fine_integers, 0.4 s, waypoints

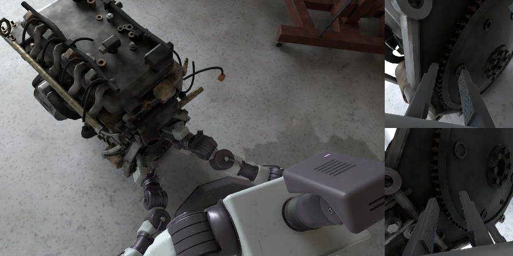R 502 151 312, 66 46 -59, -60 -15 -79, 34. L 444 267 268, 90 0 -44, -28 -77 -57, 34. Camera 78 272 1416, 34 -20 -92, -32 -94 8
50176,15096,31240,-18554,12445,-4092,3436,44389,26680,26812,-22601,8050,-14092,3398

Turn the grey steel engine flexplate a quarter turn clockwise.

50229,17500,30535,-19358,12053,-5522,3436,45389,26994,25731,-22705,7871,-14540,3398
